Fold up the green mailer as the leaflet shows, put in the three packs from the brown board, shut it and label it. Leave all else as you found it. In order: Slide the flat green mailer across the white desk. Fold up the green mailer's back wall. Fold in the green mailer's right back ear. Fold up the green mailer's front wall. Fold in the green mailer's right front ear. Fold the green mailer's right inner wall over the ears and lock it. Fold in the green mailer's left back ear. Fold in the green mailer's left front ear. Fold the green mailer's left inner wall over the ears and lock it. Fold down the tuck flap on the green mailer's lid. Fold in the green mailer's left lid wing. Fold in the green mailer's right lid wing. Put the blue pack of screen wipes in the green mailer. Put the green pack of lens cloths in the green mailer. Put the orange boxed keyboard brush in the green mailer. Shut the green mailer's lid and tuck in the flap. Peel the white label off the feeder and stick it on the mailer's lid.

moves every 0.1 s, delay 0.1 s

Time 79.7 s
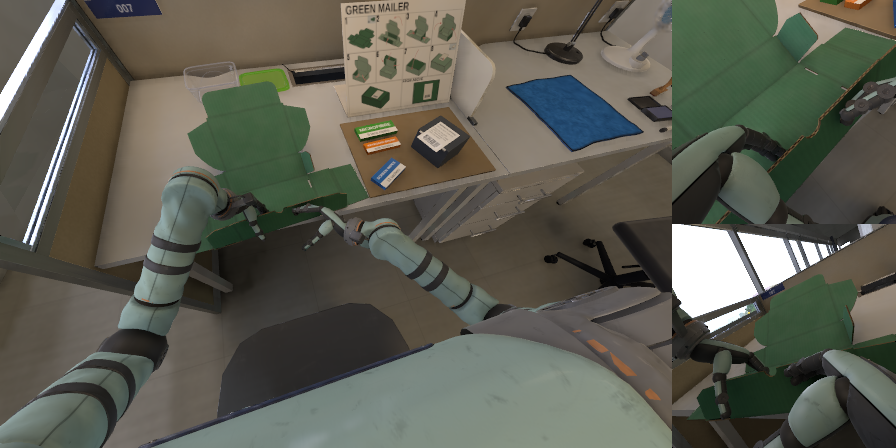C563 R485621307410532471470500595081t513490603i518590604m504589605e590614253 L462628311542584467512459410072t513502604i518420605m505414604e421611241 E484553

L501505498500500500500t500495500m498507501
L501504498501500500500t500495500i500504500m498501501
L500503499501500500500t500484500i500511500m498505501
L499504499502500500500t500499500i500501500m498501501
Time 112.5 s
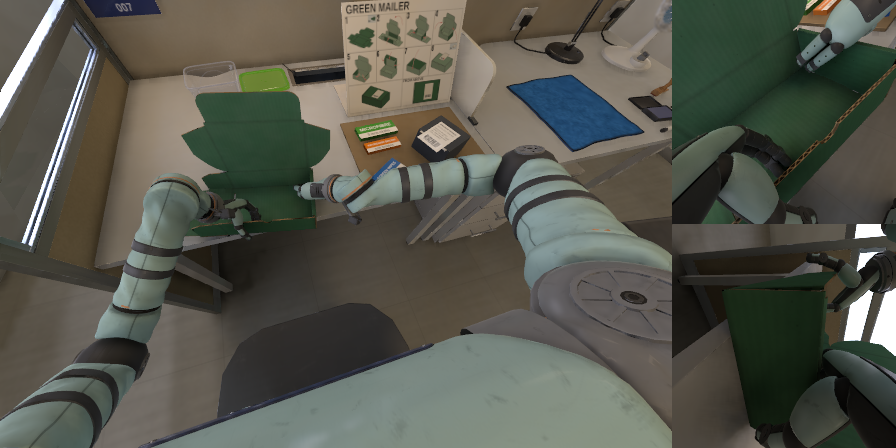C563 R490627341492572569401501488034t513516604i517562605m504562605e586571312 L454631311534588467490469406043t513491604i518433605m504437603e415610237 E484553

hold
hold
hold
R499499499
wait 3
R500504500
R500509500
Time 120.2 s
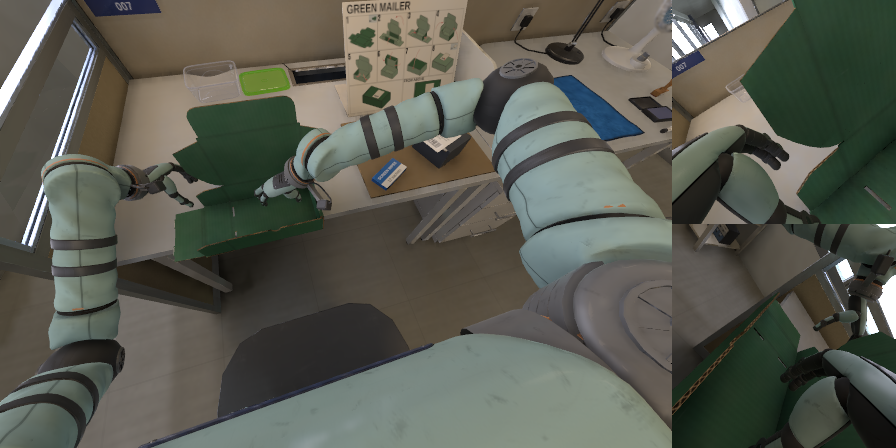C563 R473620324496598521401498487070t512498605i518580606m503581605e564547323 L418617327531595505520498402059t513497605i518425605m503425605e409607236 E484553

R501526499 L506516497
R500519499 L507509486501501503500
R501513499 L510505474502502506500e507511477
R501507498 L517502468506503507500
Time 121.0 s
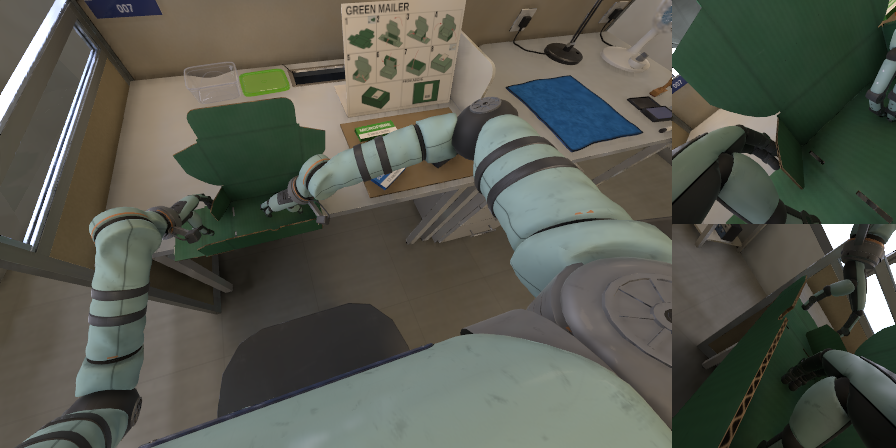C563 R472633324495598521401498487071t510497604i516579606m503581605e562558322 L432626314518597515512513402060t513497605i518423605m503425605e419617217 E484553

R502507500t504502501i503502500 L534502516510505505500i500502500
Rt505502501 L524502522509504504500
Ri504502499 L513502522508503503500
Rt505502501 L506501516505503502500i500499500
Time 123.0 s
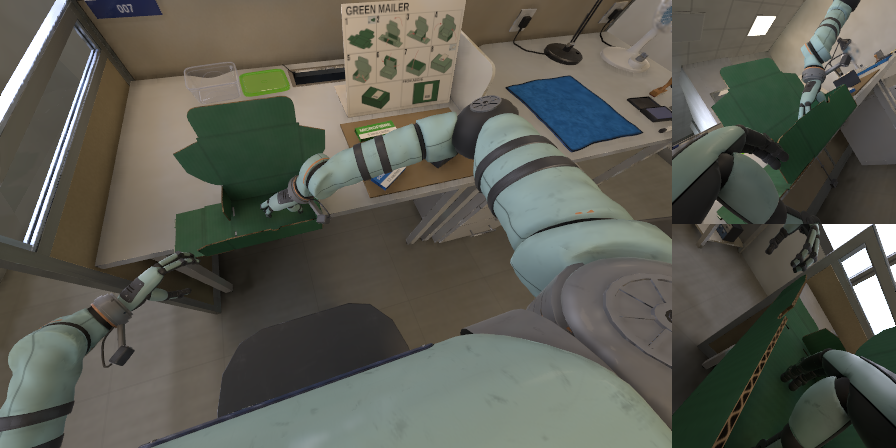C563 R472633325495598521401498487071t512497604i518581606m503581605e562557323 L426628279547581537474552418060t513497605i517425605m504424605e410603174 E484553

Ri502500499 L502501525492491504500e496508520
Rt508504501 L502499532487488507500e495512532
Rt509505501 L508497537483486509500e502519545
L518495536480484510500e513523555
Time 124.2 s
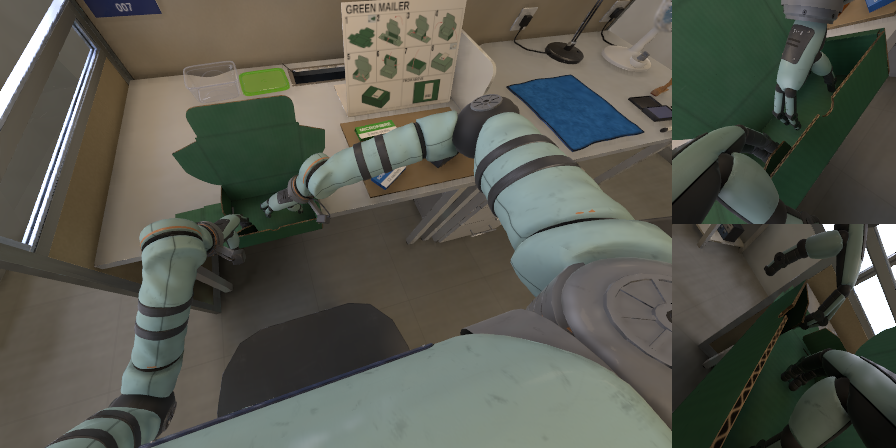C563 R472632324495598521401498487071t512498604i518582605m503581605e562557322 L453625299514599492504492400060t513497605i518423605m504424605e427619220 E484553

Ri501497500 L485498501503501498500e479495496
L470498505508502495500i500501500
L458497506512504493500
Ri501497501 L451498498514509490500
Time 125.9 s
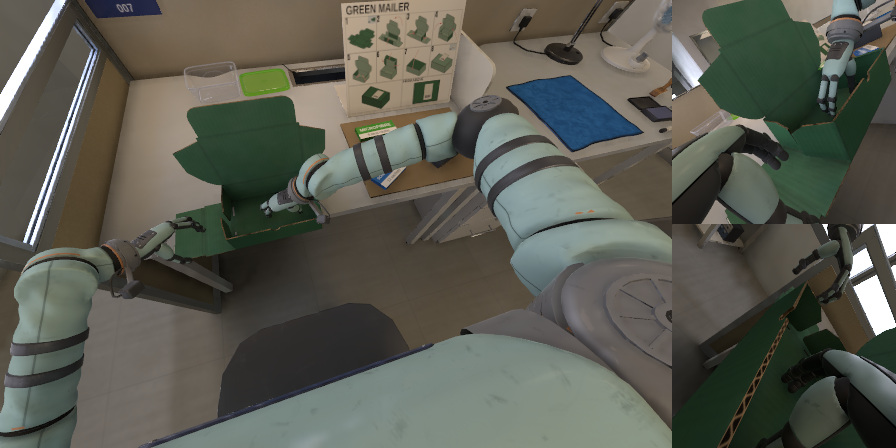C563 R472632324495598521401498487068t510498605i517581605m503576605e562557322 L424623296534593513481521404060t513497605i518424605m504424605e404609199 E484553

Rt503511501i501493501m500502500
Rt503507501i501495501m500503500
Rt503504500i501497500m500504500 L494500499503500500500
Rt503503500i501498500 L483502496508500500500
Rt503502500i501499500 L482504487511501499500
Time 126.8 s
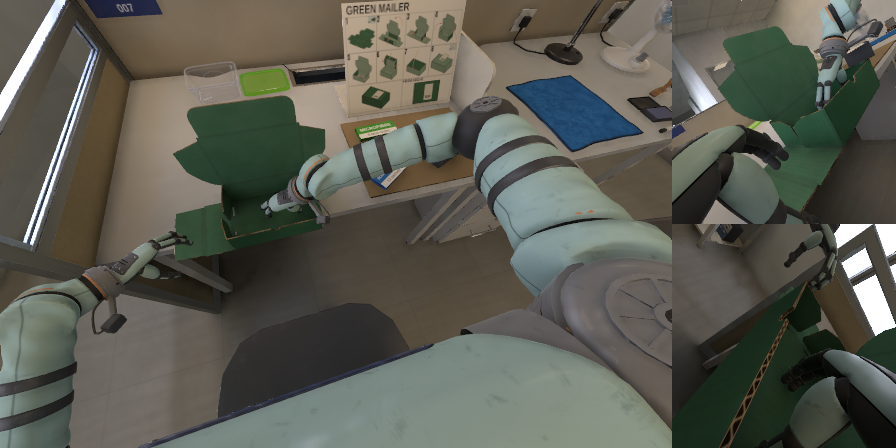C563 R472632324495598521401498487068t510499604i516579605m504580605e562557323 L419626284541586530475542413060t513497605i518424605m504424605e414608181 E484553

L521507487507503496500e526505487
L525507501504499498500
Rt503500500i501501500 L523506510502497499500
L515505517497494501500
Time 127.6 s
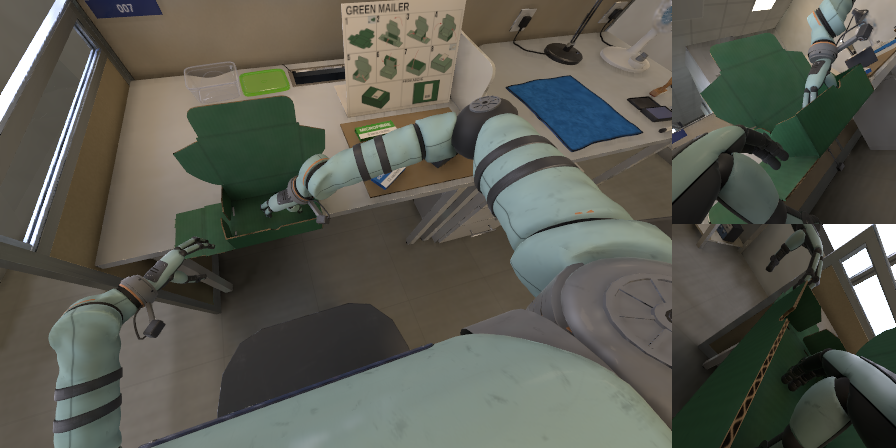C563 R472633324495598521401498487068t509499604i516579605m504580605e562557323 L430631290538587533484541410060t513497605i518424605m504424605e425615186 E484553

L527493529479484509500e515513553
L533491521480487508500e509507550
L537491511482492508500e500501545
L535491501485496506500e500499536
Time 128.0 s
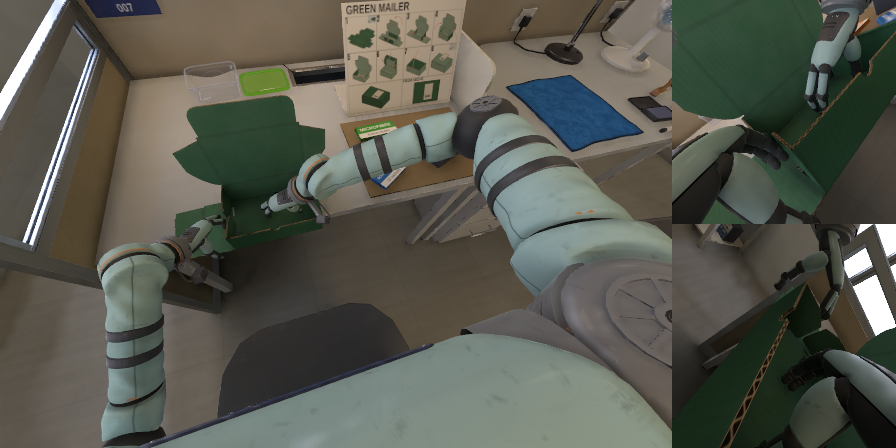C563 R472632324495598521401498487068t510499604i516579605m504580605e562557322 L440629302521597511500511401060t513497605i518424605m504424605e428620208 E484553

L530491492487499504500e501498527
L522492489490500503500e498498519
L513495491493500502500e496498511
L501497495i500501500e488496505
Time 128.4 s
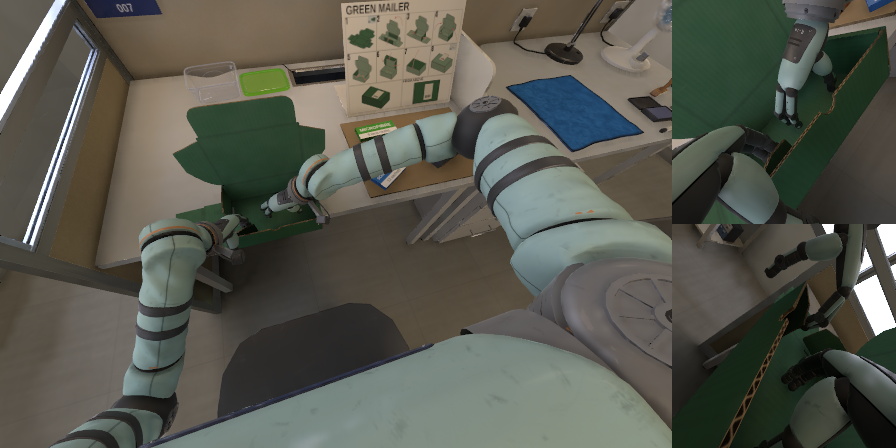C563 R472632324495598521401498487068t510499604i516579605m504580605e562557322 L453625299513599492504491400060t513497605i518424605m504424605e428619221 E484553

L489497501502501499500e479494498
L476498505507502496500
L462498507511503493500
L454498502513507491500
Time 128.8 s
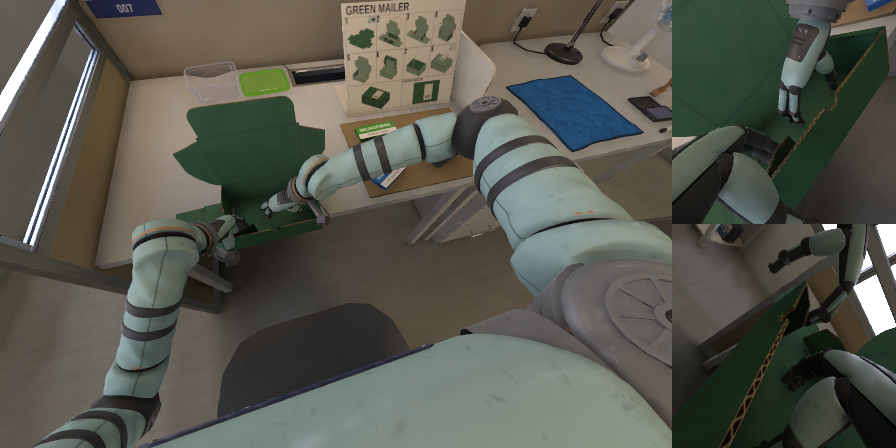C563 R472633324495598521401498487068t510499604i516580605m504580605e562557322 L448625299515599495503494400060t513497605i518424605m504424605e420617218 E484553

L451499493515513489500e468485457
L456498489514514490500e475485460
L468496488510511493500e482487473
L482496492506507496500
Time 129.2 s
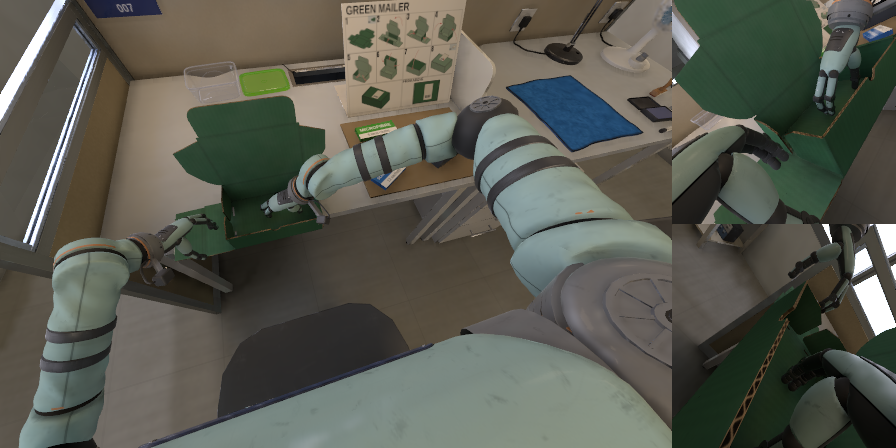C563 R472633324495598521401498487068t509499604i516579605m504580605e562558323 L427624298531594512486517403060t513497605i518425605m504424605e405609200 E484553

L494498497502503498500
hold
L501500500
L500500500500500500500
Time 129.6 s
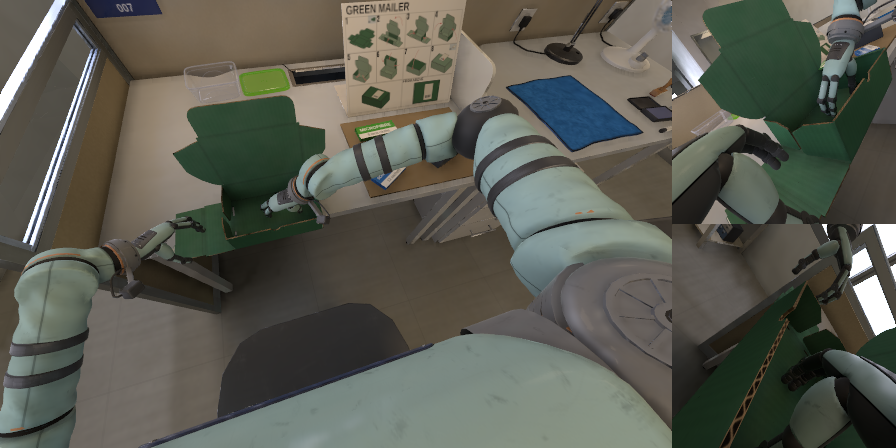C563 R472632324495598521401498487068t510499604i516579605m504580605e562557322 L424623296534593514482521404060t513497605i518425605m504424605e404608199 E484553

hold
L501499500
L501500496501496495500
L500502488502489487500
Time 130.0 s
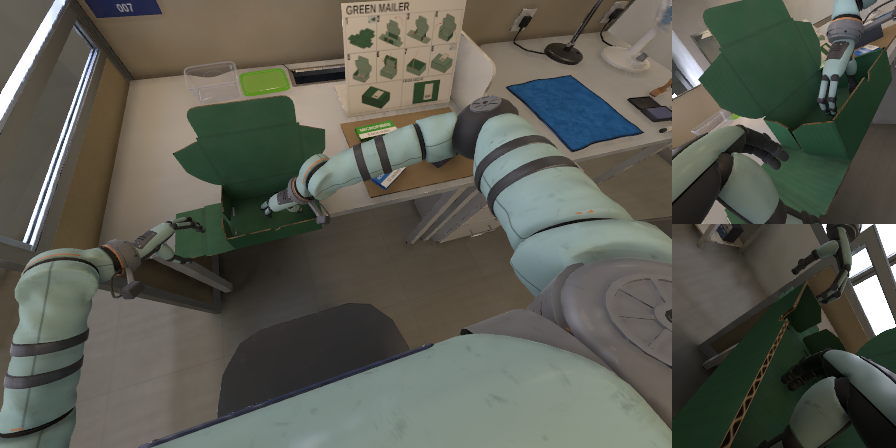C563 R472632324495598521401498487068t510499604i516579605m504580605e562557322 L424623296534593514482521404060t513497605i518425605m504424605e404608198 E484553

L498503481504483481500
L498504477505480478500
L499505477504480477500e547506463
L500506477504480477500
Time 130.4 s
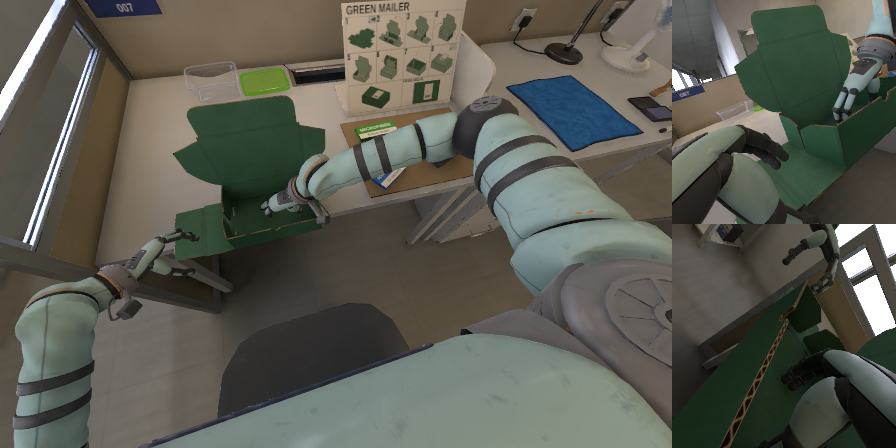C563 R472632324495598521401498487068t509499604i516579605m504580605e562557322 L424624289552580529510527404060t513497605i518425605m504424605e417611185 E484553

L500506477505479476500
L500506477505479476500e544493470
L499511480506482477500e528489473
L497521484509486477500e517491482
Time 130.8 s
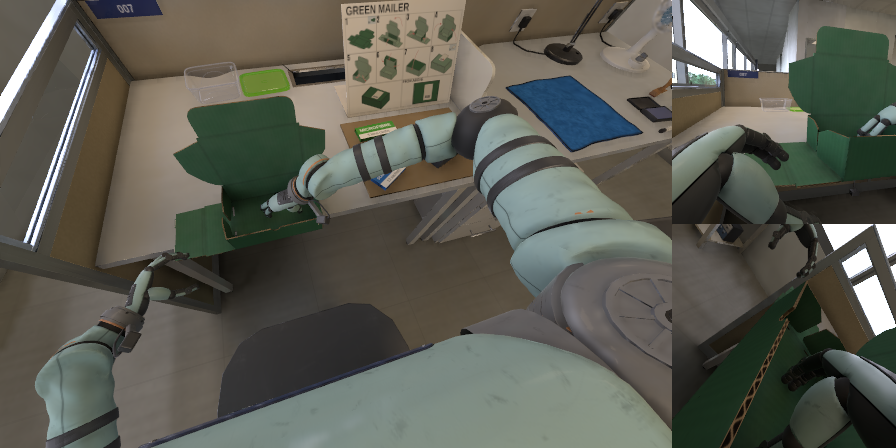C563 R472633324495598521401498487068t509499604i516579605m504580605e562558323 L424626280564556552548523416060t513497605i518425605m504424605e437611171 E484553

L493531490511491480500e513501499
L490537497512497485500e508511517
L490532506511499490500e500515526
L491519516508500494500e494513527
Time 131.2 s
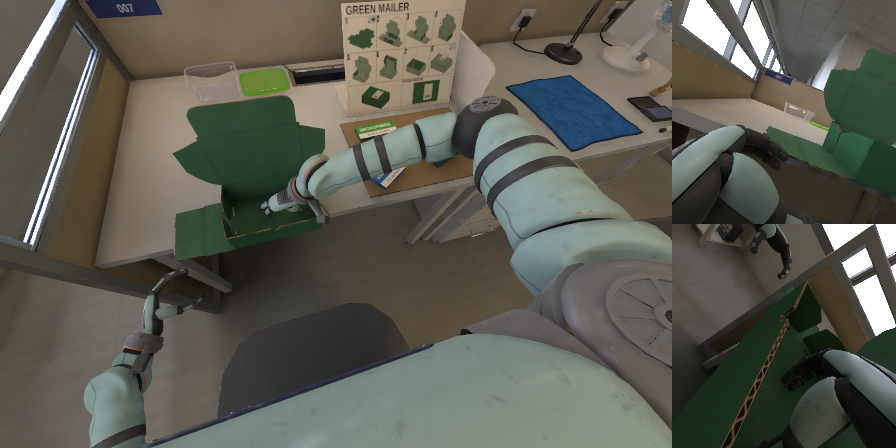C563 R472632324495598521401498487068t509499604i516579605m504580605e562557323 L421640276569523569566519427060t513497605i518425605m504424605e443612173 E484553

L492508522504500498500
L492500523502500501500
L494491518504501507500
L496479510508501515500
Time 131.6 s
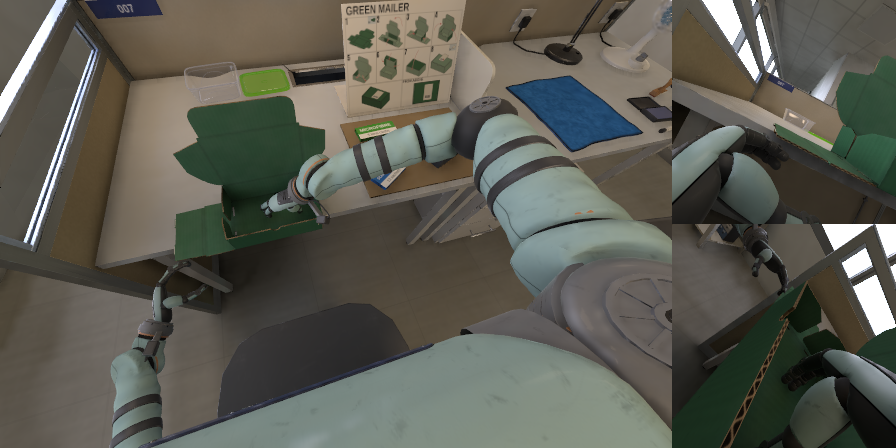C563 R472633324495598521401498487068t509499604i516579605m504580605e562558323 L417643284570517570566524429060t513497605i518425605m504424605e439616183 E484553

L498473505512502522500
L499472504514503526500
L500475506514503527500
L501479507514502528500i500499500
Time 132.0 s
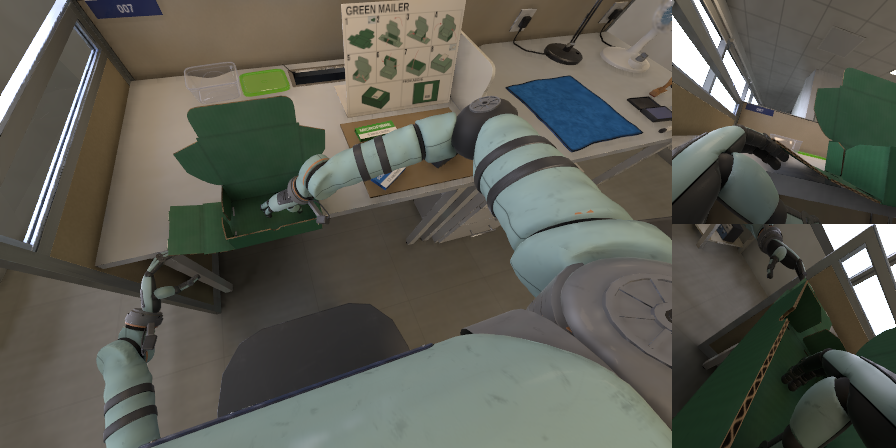C563 R472633324495598521401498487068t509499604i516579605m504580605e562558323 L416633287564528571549556434060t513497605i518425605m504424605e440617186 E484553

L502482508513503529500
L504481509512504529500e488501506
L508480512511505529500e477498500
L513479514511507528500e475497503
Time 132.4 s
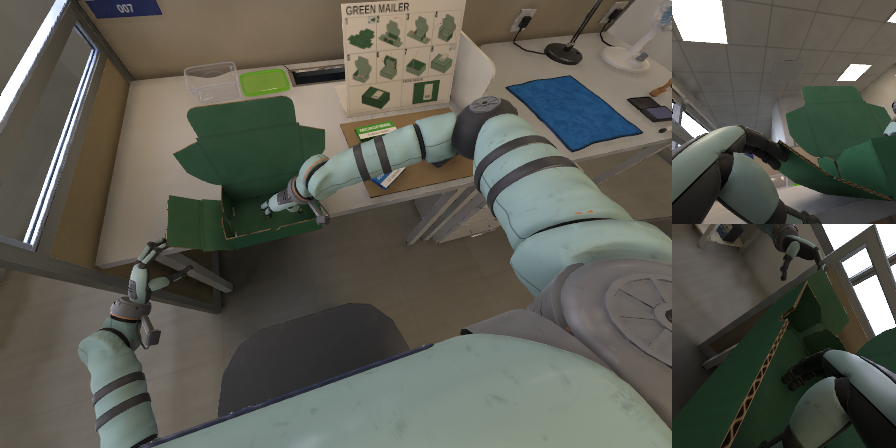C563 R472633324495598521401498487068t509499604i516579605m504580605e562557323 L417626290554539575520580444059t513497605i517425605m504424605e438618189 E484553

L520479517511509525500i501498500e481500511
L526480520510510520500
L530484521507510514500
L531488520504510508500
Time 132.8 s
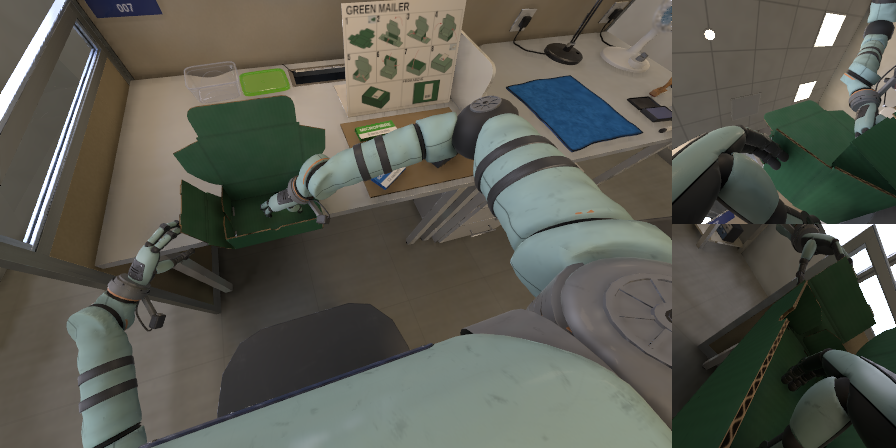C563 R472632324495598521401498487068t509498604i516579605m504580605e562557323 L426617299547546575478589459060t513497605i518425605m504424605e429618195 E484553

L529493519502510506500
L526498519502511508500
L521501520499512513500
L517503519492513519500
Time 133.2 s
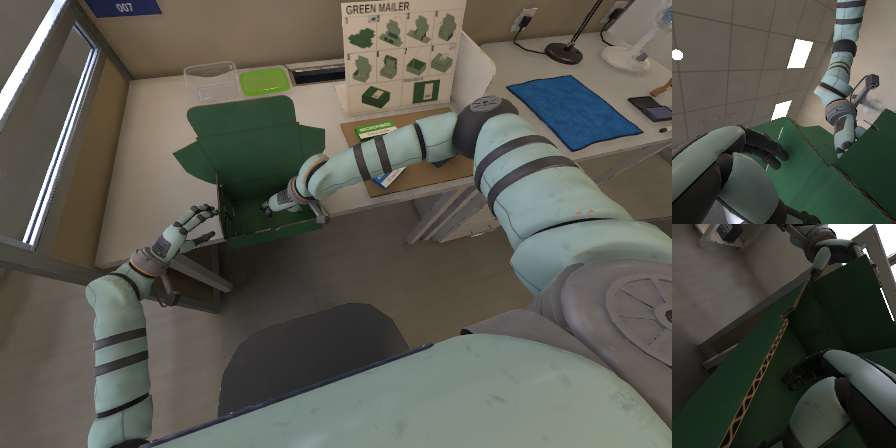C563 R472632324495598521401498487068t509499604i516579605m504580605e562557322 L437615306553549570464587467060t513497605i518424605m504424605e427619202 E484553

L513505516487512524500
L508507512485509526500
L505507508486506525500i500501501e468482525
L503506506489505521500i500502501
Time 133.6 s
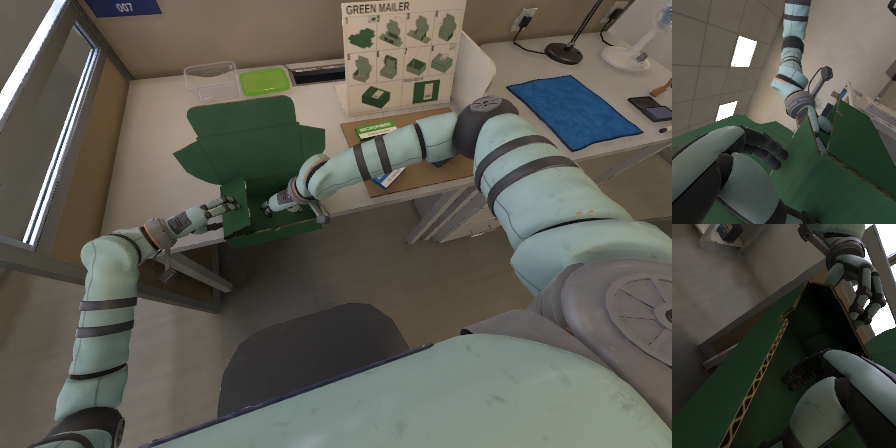C563 R472632324495598521401498487068t509499604i516579605m504580605e562557322 L442618313543575551433564463061t513497605i518422605m504424605e410613213 E484553

L501504504492503514500
L500501502496501507500i499503500
hold
Li499503500
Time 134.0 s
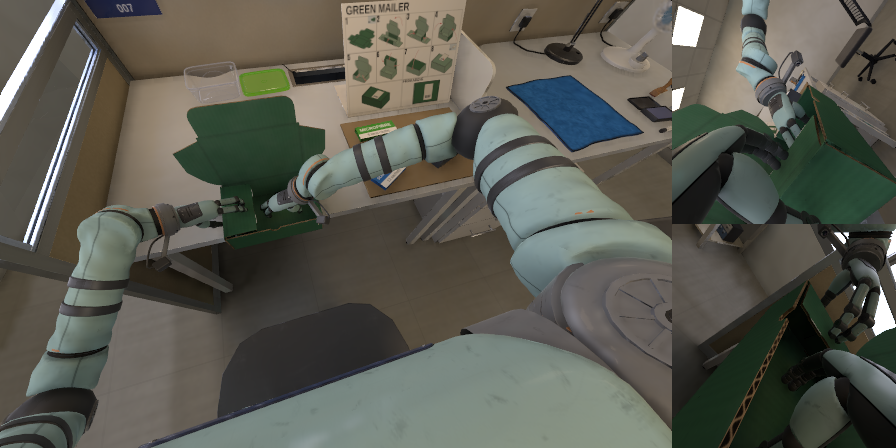C563 R472633324495598521401498487068t509499604i516579605m504580605e562557322 L442620314527588539419543460061t513497605i518423606m504424605e403608220 E484553

Li500503500
L501500501t500498500m500502500
L504503504497501506500t500495500i500504500m500505500
L507505508494503513500i500504500
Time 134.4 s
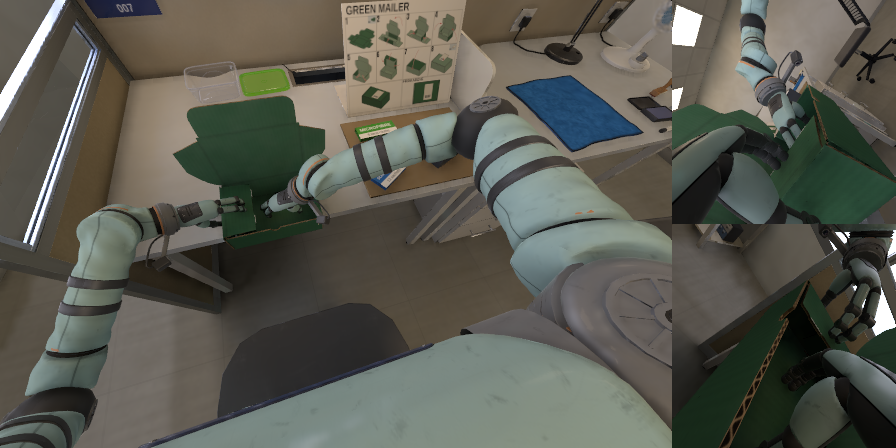C563 R472633324495598521401498487068t509499604i516579605m504580605e562557322 L442620314527588539419543460060t513497605i518424605m504425605e403608220 E484553

L505507510493503515500t500495500i500499500m500505500
L501508508493503515500t500501500m500505500
L499509507493503513500t500495500i500504500m500501500
L499510507493504512500t500493500i500506500m500501500
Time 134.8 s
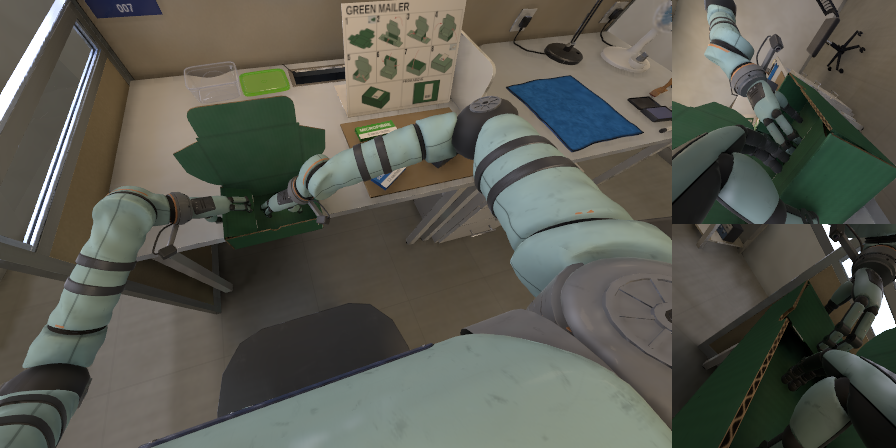C563 R472633324495598521401498487068t509499604i516579605m504580605e562557322 L444624317510595529410521461053t513494604i518425605m504430605e400604230 E484553

L498509507494504510500
L497507507496505508500t500494500i500505500m500503500
L497506506497506506500t500494500i500505500m500504500
L496504506497505504500i500505500m500504500
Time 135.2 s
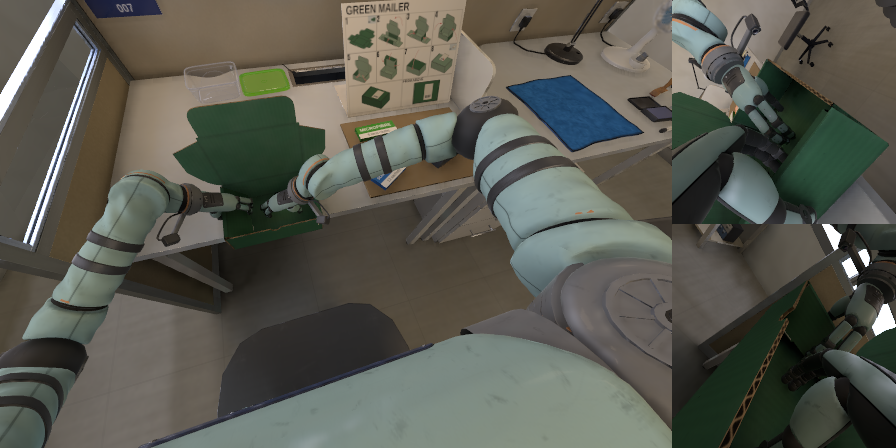C563 R472633324495598521401498487068t509499604i516579605m504580605e562557322 L442628320497598521406505466046t513489605i518430605m504431605e398599238 E484553

L496502506497503502500t500495500i499505500m500504500
L496502506498501500500t499495499i499506499m500504499
L496501505t499495499i499506499m500504499
L496501504t499494499i500506500m500504500
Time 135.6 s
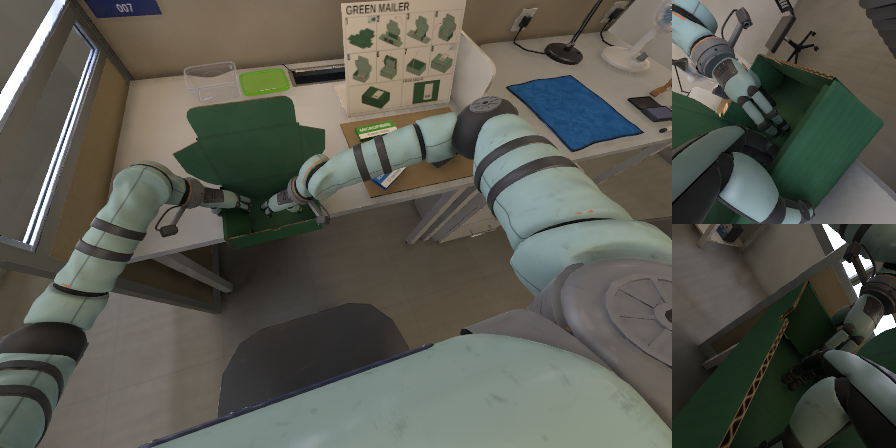C563 R472633324495598521401498487068t509499604i516579605m504580605e562557322 L440630322495598517404500471038t513485605i518434605m504435605e398597242 E484553

L496500504t500494499i500506500m500504500
L496499503t500493499i500506499m500505500
L497499502t500492499i500507499m500505499
L498498500501500501500t500492499i500508499m500506499e502503499
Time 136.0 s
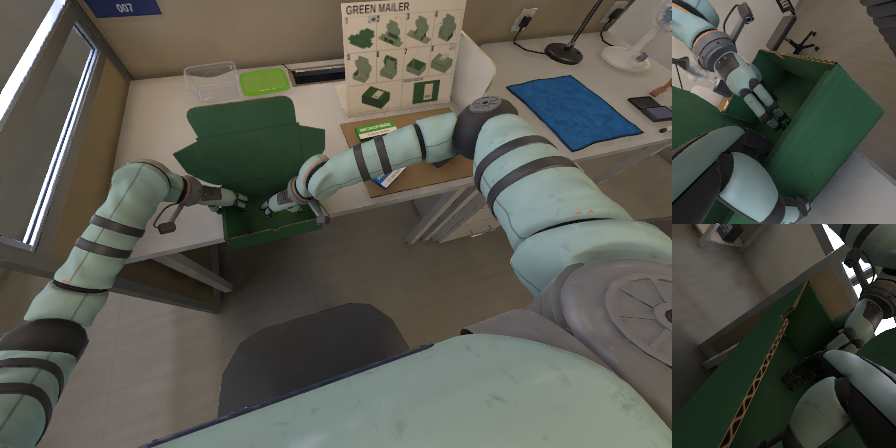C563 R472633324495598521401498487068t509499604i516579605m504580605e562557322 L438630323495598517404500471029t513480604i518438605m504439605e398597243 E484553

L498497499503500501500t500492498i500508499m500506499
L498497499504500501500t500491498i500509498m500506499
L497497498505500502500t500490498i500510498m500507499
L498497498507500502500t500489497
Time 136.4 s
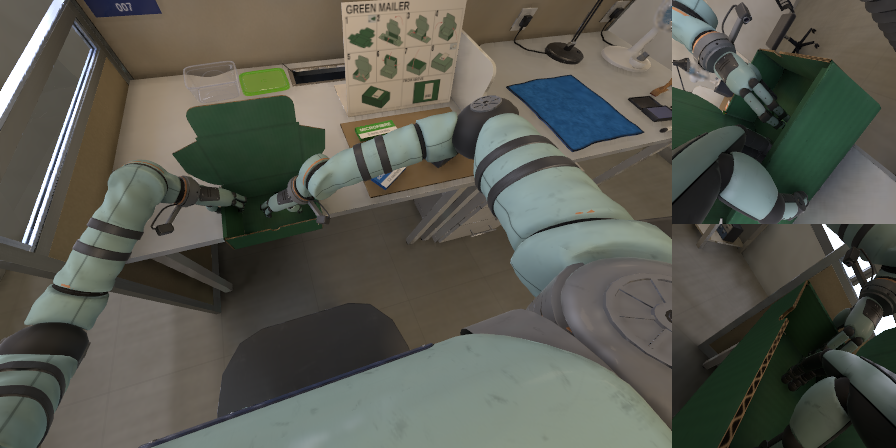C563 R472632324495598521401498487068t510499604i517580605m504580605e562557322 L438629323494597522404500471021t514476603i518441605m504442605e399598240 E484553

L499497498508500502500t500488497i499512497m500508498
L499497498508500503500t500487496i499514496m500510497
L499497498508500503500t500486496i499515496
L499498498509500503500t500485495m500510496
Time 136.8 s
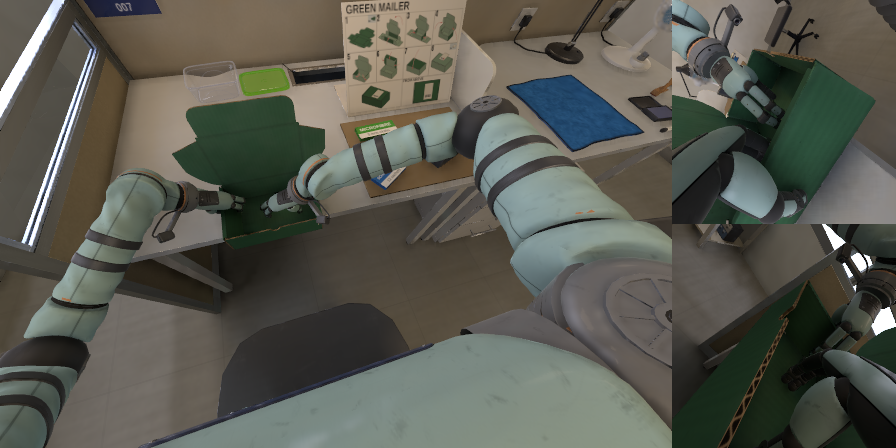C563 R472632324495598521401498487068t510499604i517580605m504580605e562557322 L437629323491595531404500471019t514474604i518442605m504443605e399600236 E484553

L499498499506500502500t500484494i499515495
Lt500483494i499516495m500510496
hold
Lt500482493i499517495m501510496
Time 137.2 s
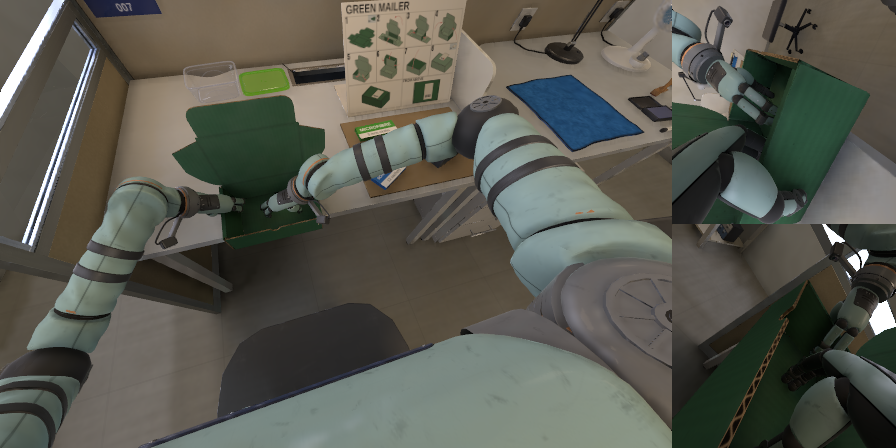C563 R472632324495598521401498487068t510499604i517580605m504580605e562557322 L437629323488591539404500471018t514474604i518442605m503444605e400602233 E484553

Lt500480492m501511496
Lt501478491i500518494m501511496
hold
Lt501477490i500516494m500510496
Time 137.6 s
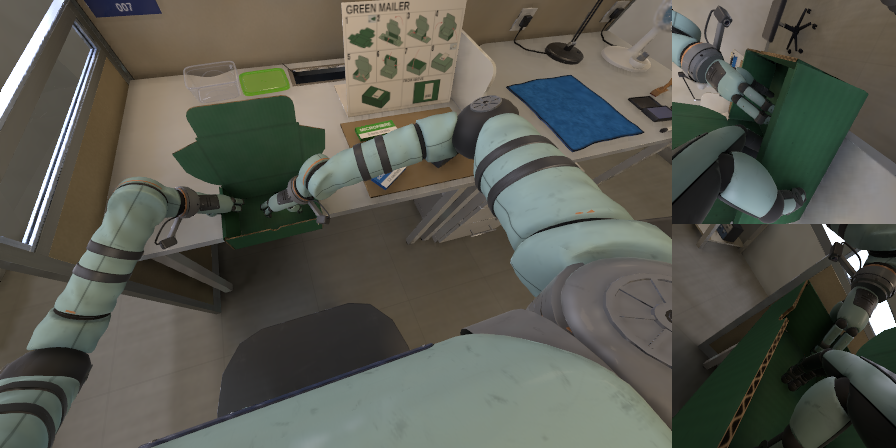C563 R472632324495598521401498487068t510499604i517580605m504580605e562557322 L437629323488591539404500471012t514472603i517447604m504447604e400602233 E484553

Lt500481492i499512496m500508497
Lt501479491i499509497m500506498
Lt501476489i498511496
L502497500501500500500t502474488i498513495m500508497
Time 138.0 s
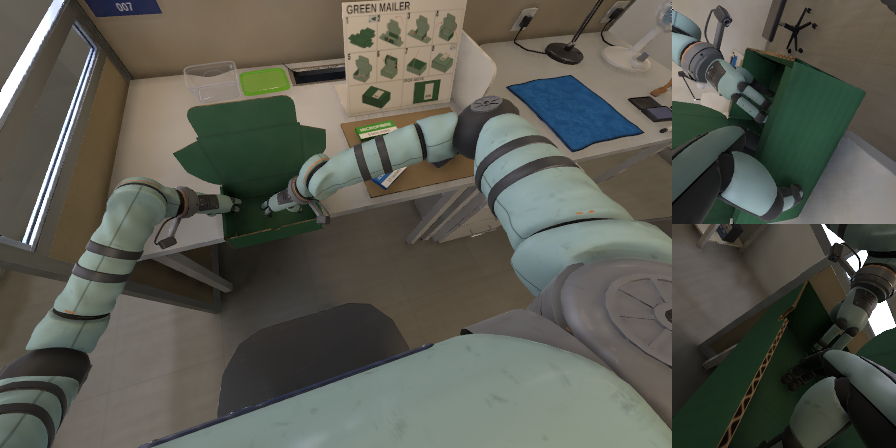C563 R472632324495598521401498487069t510498604i516579605m504580605e563557322 L437629323488591539404500471004t513469603i518453603m504452603e400602233 E484553

L502498500507500502500t501478491i499511496
L501499499515500504500t500483493i500508497m500506498
L500500499520500506500t500487495i501506498m500505498
L499502500521500506500t500490496i500504498m500504498
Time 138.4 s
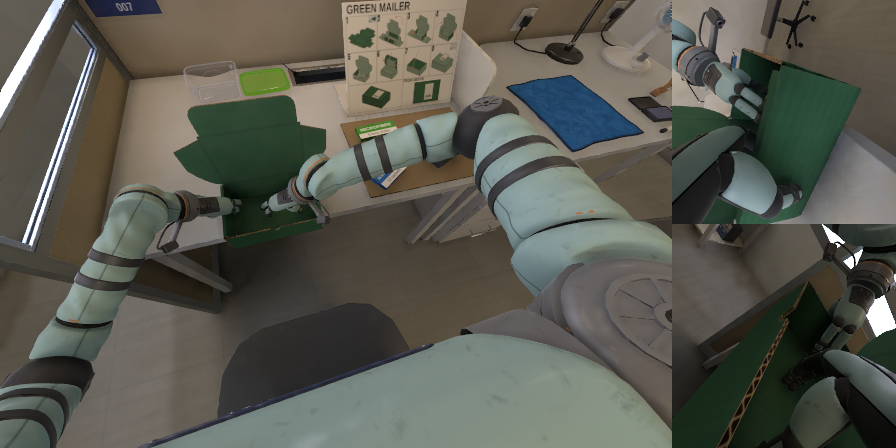C563 R472632324495598521401498487069t510498604i516579605m504580605e563557322 L437629323485586549404500471004t513469603i517452604m503452604e401605229 E484553

L499506500515500505500t499495499i500501500m500503499
L499510500507499503500e512509488
L499510501503500501500m501504498
L499510501t501491497i500505498m501504499
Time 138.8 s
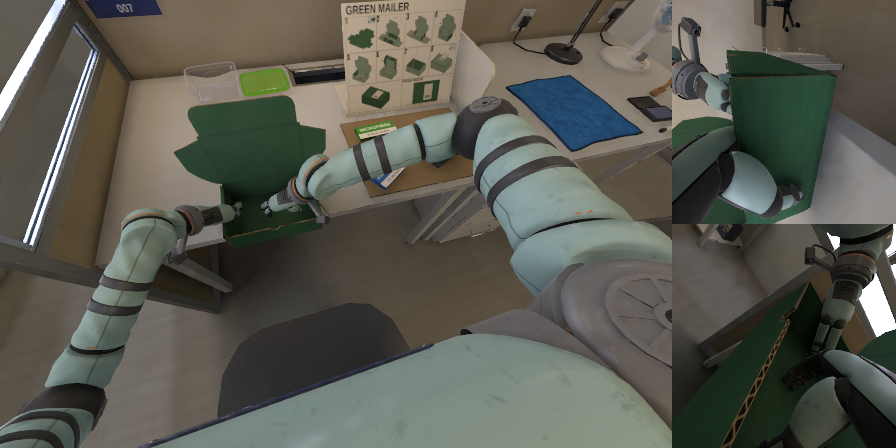C563 R472633324495598521401498487068t509499604i516580605m504580605e561558323 L436630324480573566404500470006t512470604i517451605m503451605e406610221 E484553

hold
Lt502491497
Li500504499
hold
R501506501
R501502501 L498503501t503484494i499509497m500506498
